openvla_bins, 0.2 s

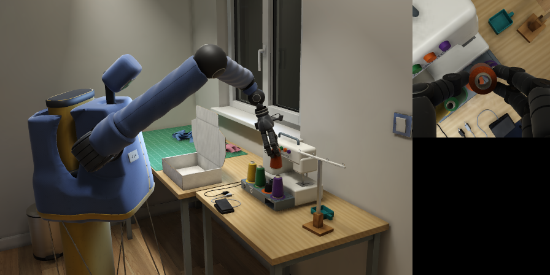R 318 63 1935, 35 92 16, -29 27 -92, 35, tips 0 -29 176, 15 28 178, -15 29 178. Camera 858, -4 -96 -27

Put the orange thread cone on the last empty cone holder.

115 149 149 128 136 129 34 128 128 128 128 128 128 128 128 128
